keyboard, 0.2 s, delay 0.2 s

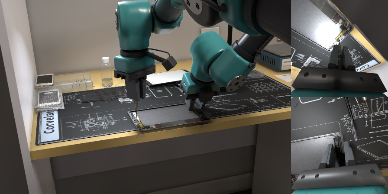R 128 371 890, -13 88 46, 96 0 27, 24. L -35 308 811, 0 100 0, -70 0 -72, 10. Camera 393, -1 37 93, 100 4 0

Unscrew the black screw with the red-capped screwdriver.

R> x24 L> f5 e2 x10
